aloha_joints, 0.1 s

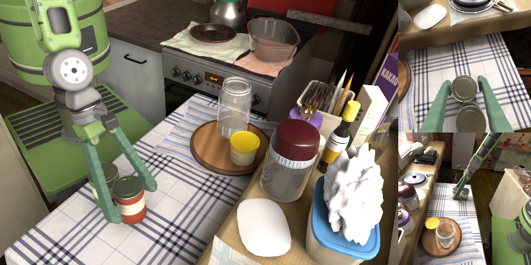R joints 16 60 97 75 11 78, 728 -131 822, 36 9 -93, 22 -97 0, 89. Torso joints 101. Camera 1147 -307 1397, -57 51 -65, 65 76 3
[0.284, 1.052, 1.700, 1.307, 0.193, 1.362, 0.64, 0.101]

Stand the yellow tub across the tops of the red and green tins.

[0.284, 1.052, 1.700, 1.306, 0.193, 1.362, 0.73, 0.101]
